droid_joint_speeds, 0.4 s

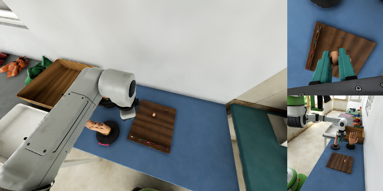R joints -97 76 92 104 -76 -91 61, 647 292 1017, 0 0 -100, 93 38 0, 19. Torso joints 534. Base. Head 10 59. Camera 509 207 1439, 51 9 -86, 17 -99 0

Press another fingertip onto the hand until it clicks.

[-0.26, 0.21, -0.17, -0.23, -0.23, -0.08, 0.99, 0.90, 0.001, 0.000, 0.000, 0.000, 0.00, 0.00]
